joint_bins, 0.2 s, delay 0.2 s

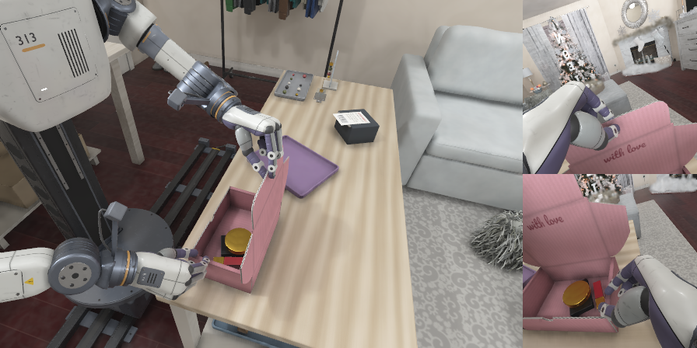R joints 50 58 -78 107 35 -16 96, 549 -125 83, 6 79 -61, 100 -8 1, 5, tips 15 32 124, 15 62 125, 6 44 74, -10 40 66, -21 39 59. L joints 48 17 -48 110 1 -75 66, 636 4 262, 51 -31 -80, -86 -12 -50, 0, tips 16 -39 123, 17 -52 125, 6 -45 63, -10 -42 56, -22 -41 51. Torso joints 626. Base. Camera 786 -385 638, -29 68 -68, 90 44 6

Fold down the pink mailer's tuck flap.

128 128 128 128 128 128 128 21 128 128 128 128 128 128 128 128 128 128 128 128 128 128 128 115 133 117 133 86 144 142 1 128 128 128 128 128 128 128 128 128 128 128 128 128 128 128 128 128 128 128
